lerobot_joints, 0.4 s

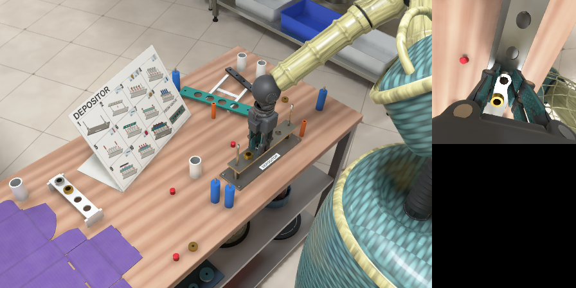R joints 130 52 28 127 -87 -54 -27, 571 -303 85, 0 0 -100, -100 3 0, 26. Torso joints 660. Base. Camera 20 527 1106, 46 -52 -72, -73 -68 2
{"j1.pos": 130.0, "j2.pos": 52.2, "j3.pos": 27.9, "j4.pos": 126.8, "j5.pos": -86.7, "j6.pos": -54.2, "j7.pos": -27.4, "grip.pos": 23, "t1.pos": 660.4, "forward.pos": 0.0, "left.pos": 0.0, "turn_left.pos": 0.0}

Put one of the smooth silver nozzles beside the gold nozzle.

{"j1.pos": 129.9, "j2.pos": 52.1, "j3.pos": 27.9, "j4.pos": 126.7, "j5.pos": -86.7, "j6.pos": -54.1, "j7.pos": -27.4, "grip.pos": 40, "t1.pos": 660.3, "forward.pos": 0.0, "left.pos": 0.0, "turn_left.pos": 0.0}
